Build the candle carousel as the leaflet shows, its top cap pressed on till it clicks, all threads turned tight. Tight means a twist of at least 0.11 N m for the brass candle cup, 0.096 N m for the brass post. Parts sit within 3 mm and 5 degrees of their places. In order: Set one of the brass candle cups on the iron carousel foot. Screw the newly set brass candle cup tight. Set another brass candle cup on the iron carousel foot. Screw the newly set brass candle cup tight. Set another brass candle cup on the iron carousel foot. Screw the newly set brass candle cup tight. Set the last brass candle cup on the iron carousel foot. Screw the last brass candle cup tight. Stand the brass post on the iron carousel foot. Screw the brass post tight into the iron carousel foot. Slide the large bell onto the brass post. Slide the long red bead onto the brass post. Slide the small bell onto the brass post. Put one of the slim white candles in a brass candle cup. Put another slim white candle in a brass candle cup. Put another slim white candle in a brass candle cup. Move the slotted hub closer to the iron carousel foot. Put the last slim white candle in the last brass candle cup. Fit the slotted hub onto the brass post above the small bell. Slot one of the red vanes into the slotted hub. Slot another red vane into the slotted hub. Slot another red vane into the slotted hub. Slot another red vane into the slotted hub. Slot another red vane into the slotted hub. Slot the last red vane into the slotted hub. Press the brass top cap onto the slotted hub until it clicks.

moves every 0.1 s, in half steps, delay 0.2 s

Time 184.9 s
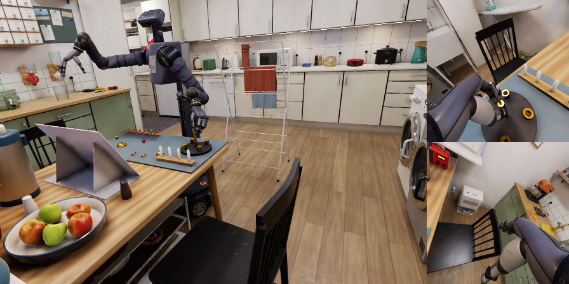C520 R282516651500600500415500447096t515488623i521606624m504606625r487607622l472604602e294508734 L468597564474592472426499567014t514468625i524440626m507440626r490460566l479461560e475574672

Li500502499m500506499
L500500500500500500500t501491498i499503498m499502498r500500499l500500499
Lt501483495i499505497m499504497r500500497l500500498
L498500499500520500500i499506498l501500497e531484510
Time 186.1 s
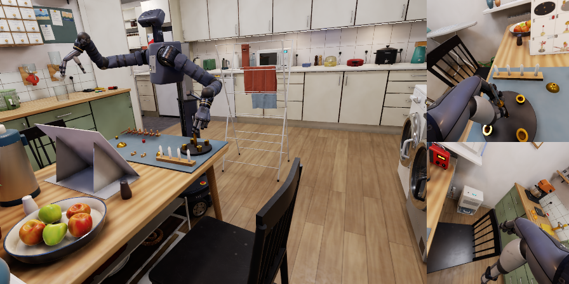C520 R282517650500600500415500447096t515488623i521606624m504606625r487607622l472604602e294508734 L468597563463593501503500600008t515466624i524443626m507443626r490460559l479460554e499554668

L494500494502610501500
L493500496502614501500t500483494i497510496r499499499l500499499
L491500500500618500500
L491500504500618500500
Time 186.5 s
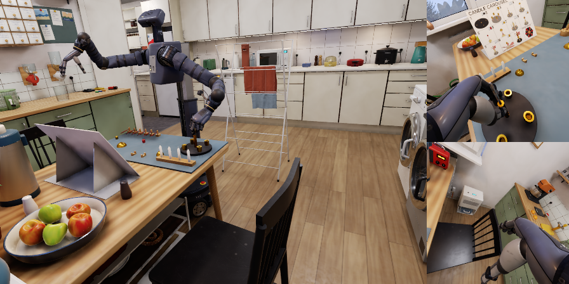C520 R282517650500600500415500447096t515488623i521606624m504606625r487607622l472604602e294508734 L468597563474593527571500570008t517467624i524443626m507444625r490459557l479460552e501549647

L492500507503618499500t495482494m499505498r500498499l500499499e457446371
L492498510503618499500e449446385
L494498510501618498500t492482493m500502499e449446403
L494498510501618498500e454430415
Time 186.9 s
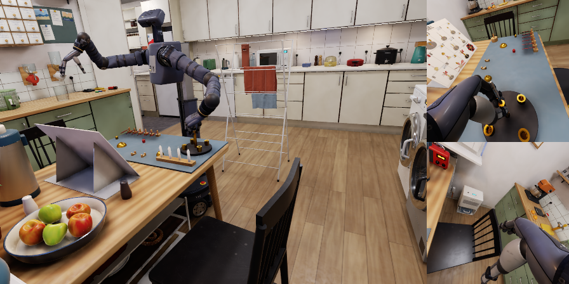C520 R282517650500600500415500447096t515488623i521606624m504606625r487607622l472604602e294508734 L467597562502593537600500493007t519467625i523442626m505448623r490457556l478458551e494539618

L498496512501618498500t496483494i498513495m501499501e461412426
L501498514501618498500t501486496i498515495e468420446
L504500514501606498500t504490497m500502499e479446468
L506502510501566498500
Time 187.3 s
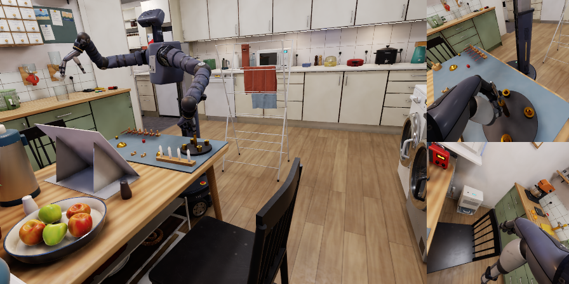C520 R281517650500600500415500447096t515488623i521606624m504606625r487607622l472604602e294508734 L466597562529593522560500420001t510462622i524441626m506450622r490457556l478458551e484525600

hold
Lt504488496i497515494
hold
L510502503
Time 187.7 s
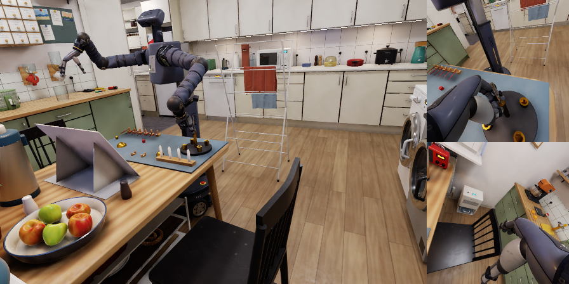C520 R281517651500600500415500447096t515488623i521606624m504606625r487607622l472604602e294508734 L466597563535593509524500403002t511463623i525442626m506452621r490457556l478458551e481517596

L502500501500500500500t505487496
hold
Lt506488496
hold
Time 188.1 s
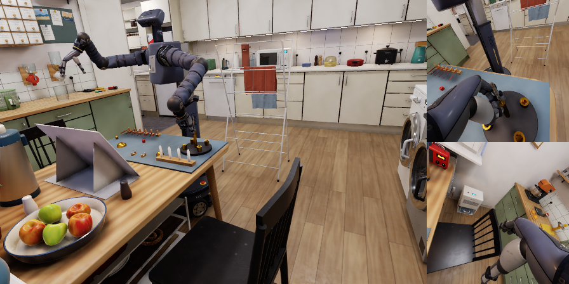C520 R281517650500600500415500447096t515488623i521606624m504606625r487607622l472604602e294508734 L466597563535593510525501403002t511463623i525442626m506452622r490457556l478458551e481518596

L500500500500500500500
hold
L502500501
Lt506488496i496515494
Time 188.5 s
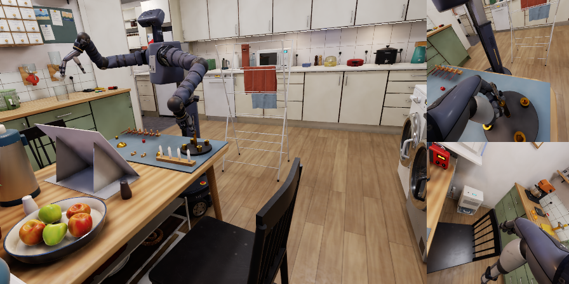C520 R282517650500600500415500447096t515488623i521606624m504606625r487607622l472604602e294508734 L466597563534594510525501403002t512463623i525442626m506451622r490457556l478458551e480518596

L500500500500500500500
hold
Lt507487496
hold
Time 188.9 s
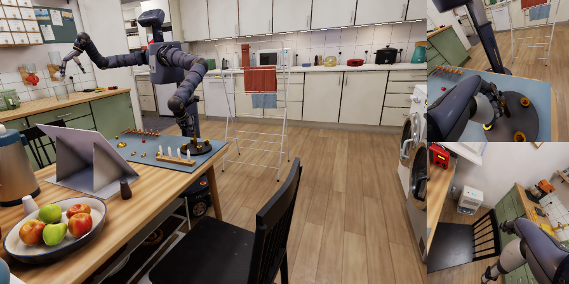C520 R282517650500600500415500447096t515488623i521606624m504606625r487607622l472604602e294508734 L466597563533594511525502403002t512463623i525442626m506451622r490457556l478458551e480518596

Lt506490497i497513495
L505500503499498497500t502496499i499505498
L510502503498496495500t500501500i500499500m500499500
L510502503498496495500t500502500i500498500m500498500
Lt501503500i500497500m500496500
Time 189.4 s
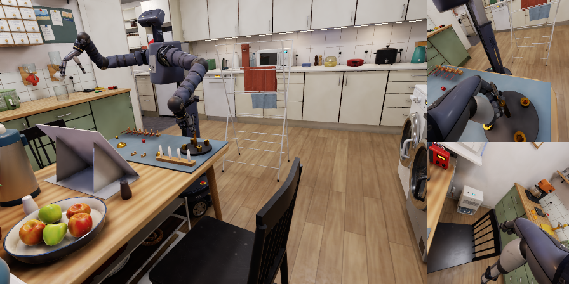C520 R282517650500600500415500447096t515488623i521606624m504606625r487607622l472604602e294508734 L466597563534594510525501403003t512464623i525441626m506451622r490457556l478458551e481518596

R503498499 L510498503t501504500i500496500m500495501
L510494503t502511500i499490499m500485502r500501502l500501501
Lt502508501i499492499m501481504r500502506l501502505
R503498504 Li499495499m501476504r500502504l500502504
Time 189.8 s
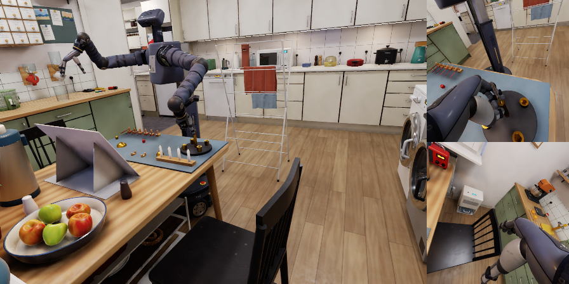C520 R281517650500600500415500447096t515488623i521606624m504606625r487607622l472604602e294508734 L466597563535593510527500404009t512467623i525438626m505449621r490457556l478458551e481518596

Lt501502501i500499500m501482504r500503504l501502506
Lt501501500m500497501r500502504
R500500500 L495500497m500505500l501500504
Li500501500m500506500l500500502
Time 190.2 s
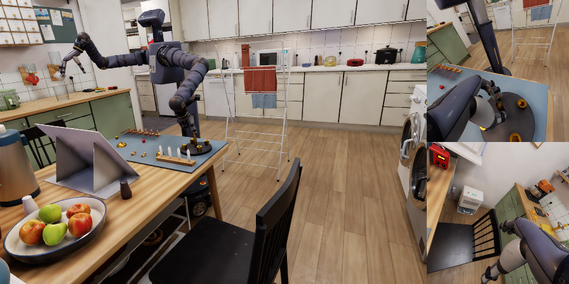C520 R282516650500600500415500447096t515488623i521606624m504606625r487607622l472604602e294508733 L468596564536593510527500404033t514476625i524430625m506424625r490460562l478461557e482518596

R499498502 L497496501r500500502
R499488502e499488502 L501488503r500499501e500486500
R499472502e499472502 L502474501r500499501e500470500
R499458502e500462500 L500458500r500499501e502462501
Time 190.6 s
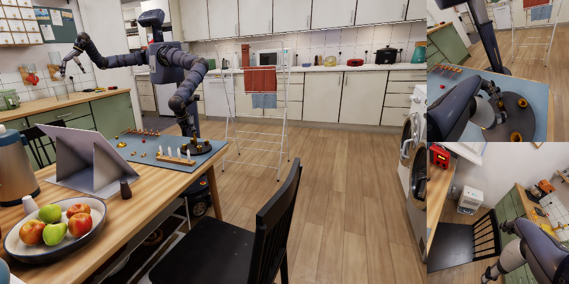C520 R282517650500600500415500447096t515488623i521606624m504606625r487607622l472604602e294508734 L467596563536593510527500404030t515476624i524431626m506430625r490461565l478461559e481518596

R500450500e501456498 L499448502e506460506
R502450501e501454498 L501448503e505456503
R502458501e500460500 L502458501e502460501
R499464502e500464500 L500466500e498464499
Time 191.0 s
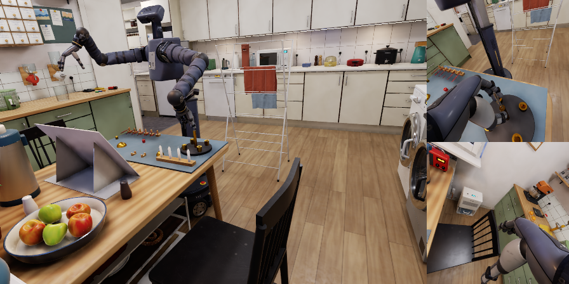C520 R282508650500600500415500447096t515488623i521606624m504606625r487607622l472604602e294500733 L467588563536593510527500404030t515476624i524431625m506431625r490460566l478461559e482510596

R498464499e500462500 L500464500e498464499
R500458500e500458500 L500458500e500458500
R500458500e500458500 L500458500e500458500
R502460501e500462500 L502460501e500462500
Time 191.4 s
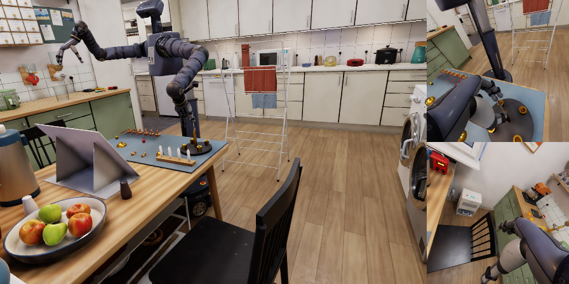C520 R282500650500600500415500447096t515488623i521606624m504606625r487607622l472604602e294492733 L467579563536593510527500404030t515476624i524431625m506431625r490460566l478461559e482502597

R499462502e499462502 L502462501e500460500
R500464500e499464502 L499464502e498460499
R500464500e499462502 L498464499e497460498
R500470500e499466502 L500468500e495460497
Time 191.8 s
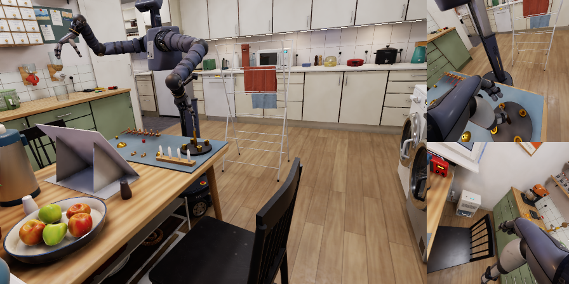C520 R282491651500600500415500447096t515488623i521606624m504606625r487607622l472604602e294483733 L467571563536593510527500404030t515476624i524431625m506431625r490460566l478461559e482493597

R499482502e500478504 L500480500e497472498
hold
hold
hold
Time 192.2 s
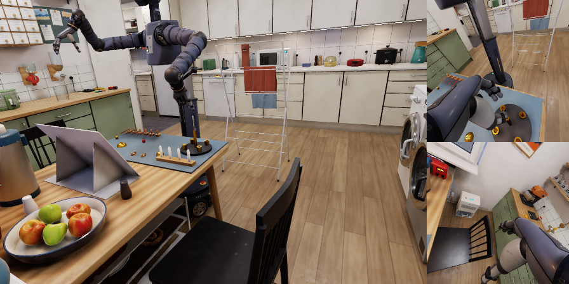C520 R282485650500600500415500447096t515488623i521606624m504606625r487607622l472604602e294476734 L467564563536593510527500404030t515476624i524431625m506431625r490460566l478461559e481486596

hold
hold
Lt501501500i500498500m500501500
Lt500508502i498489502m499509494
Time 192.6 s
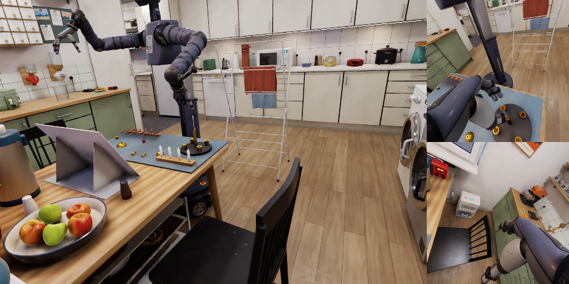C520 R282485650500600500415500447096t515488623i521606624m504606625r487607622l472604602e294476734 L467564563536593510527500404030t515476624i524431625m506431625r490460566l478461559e481486596

Lt500521502i497476502m499522477
Lt500530500i495470499m500522462
Lt501527497i495476496m502513463
Lt500517497i494488496m501503476
Lm500502490
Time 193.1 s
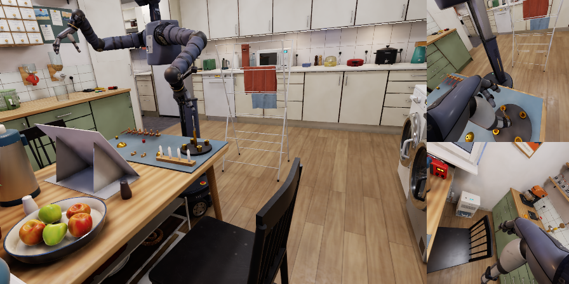C520 R282485651500600500415500447096t515488623i521606624m504606625r487607622l472604602e294476734 L467564563536593510527500404051t515495626i521407628m505452601r490460566l478461559e481486596

Li498498499m500501494
hold
hold
L480496507500496500500t500488502i500508501
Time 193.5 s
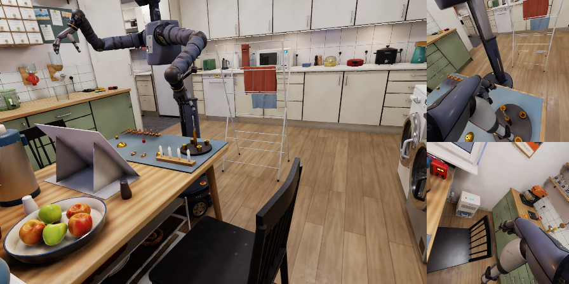C520 R282485651500600500415500447096t515488623i521606624m504606625r487607622l472604602e294476734 L467564563536593510527500404070t515512623i515398625m506457577r490460566l478461559e481486596

L456496512499488502500t500484501i500512501
L433504518497468505500t500486498i500510500
L418514523495450509500t500490493i500505498
L408524526494444510500t501489486i500507489e513534518
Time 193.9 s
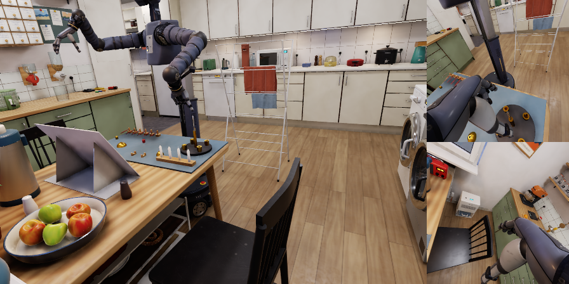C520 R282485650500600500415500447096t515488623i521606624m504606625r487607622l472604602e294476734 L463564565535593511531500405056t515502625i515406627m506456575r490460566l478461559e481486596

L402528528494446510500t501490485i501511482
L398530528493448508500t501489489i501510484
L397532530492448507500t501488495i501509492
L397532530491448509500t500492498i501510498
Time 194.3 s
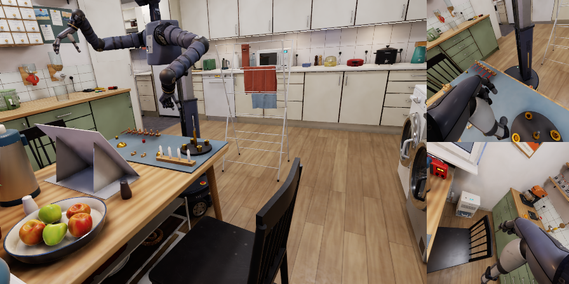C520 R282485651500600500415500447096t515488623i521606624m504606625r487607622l472604602e294476734 L444568571524595519563500422034t516486612i515419616m506456575r490460566l478461559e483493600

L398534531491448509500t500497500i500505500e512536527
L401536530490446506500i501505500
L401538530491446504500t500501500i500503500
L398540531488446505500t500499500
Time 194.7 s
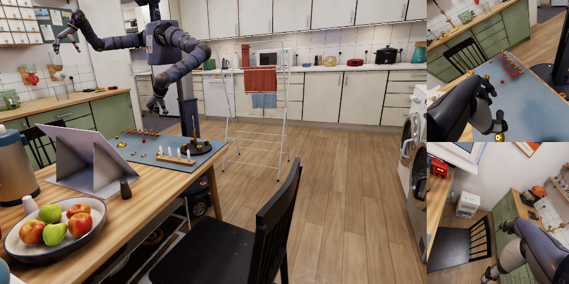C520 R282485651500600500415500447096t515488623i521606624m504606625r487607622l472604602e294476734 L421575577512597520587499451018t517476607i517430608m506456575r490460566l478461559e485501605

L398540531486446504500t501496499
L400542532487446502500t500499499i500502499
L401542530489448503500t500496498i501505498m500500498r500500498l501500498
L403542531489450503500t500501500i500501500m500500499r500501500l501500500e463576530
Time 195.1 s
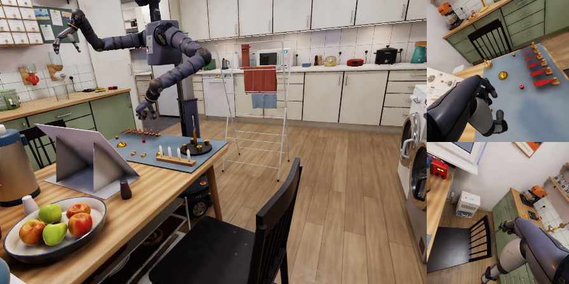C520 R282485650500600500415500447096t515488623i521606624m504606625r487607622l472604602e294476734 L400584584504599516599498488016t517475607i517433608m506457574r490460566l478461559e485508608

L406540530488452500500t500500501i500499501m500500501r500500501e452608558
L406542530488450498500t500500501m500500501r500500501e432628586
L402544528488446498500
L408544526489444496500
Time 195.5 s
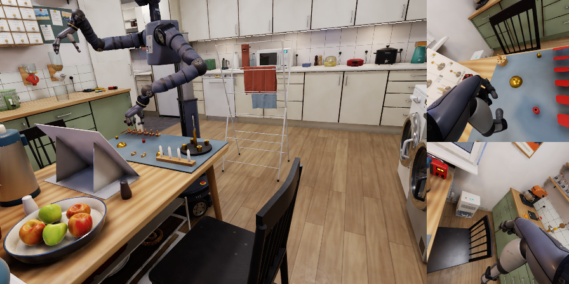C520 R282485650500600500415500447096t515488623i521606624m504606625r487607622l472604602e294476734 L380593590499599510597499524013t517474606i518434607m506457574r490460566l479461559e477523614

L417544525490446494500
L435542519491460495500
L450538516493478496500
L469540510497490498500
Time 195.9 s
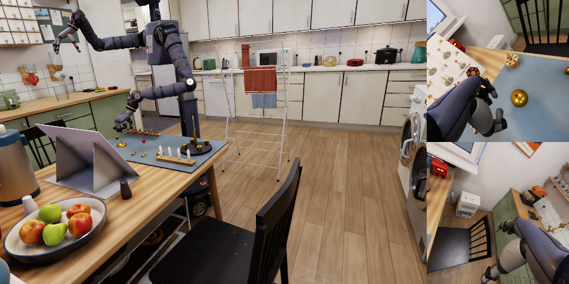C520 R282485651500600500415500447096t515488623i521606624m504606625r487607622l472604602e294476734 L361602596499600503580499560013t517473606i518434608m506457574r490460566l479461559e457546636

L483540506
L494530503
hold
R500500500
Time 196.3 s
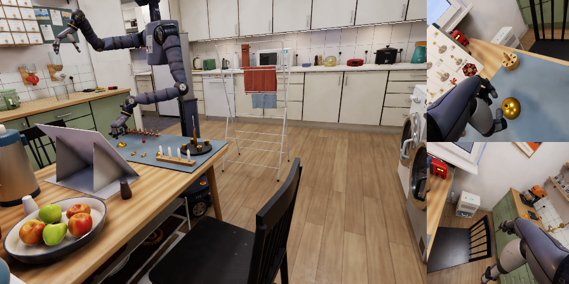C520 R282485651500600500415500447096t515488623i521606624m504606625r487607622l472604602e294476734 L353611598500600500574499568013t517473606i518434608m506457574r490460566l479461559e446551643

hold
L500500500
L501510498
L499522497
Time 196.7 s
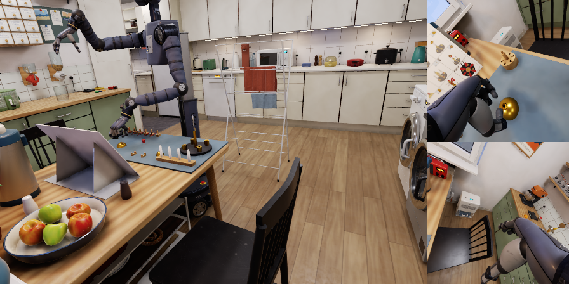C520 R282485651500600500415500447096t515488623i521606624m504606625r487607622l472604602e294476734 L353612598500600500574500568013t517473606i518434608m506457574r490460566l479461559e445551644

L498530499
L500530500t501498500i500503500
L502522501t500495500i500505500
L500512500t500495500i500505500
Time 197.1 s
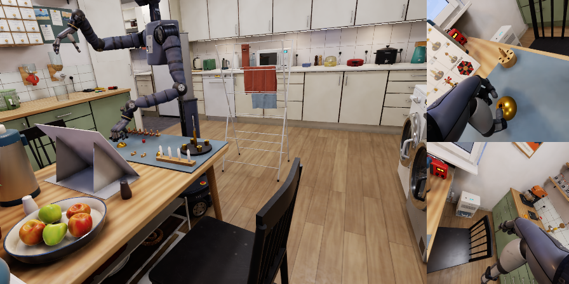C520 R282485650500600500415500447096t515488623i521606624m504606625r487607622l472604602e294476734 L353617598500600500574500568013t517473606i518434608m506457574r490460566l479461559e444552644

L500506500i501505500
Li501505500
Lt501498500i501505500
Lt500503500i500505500
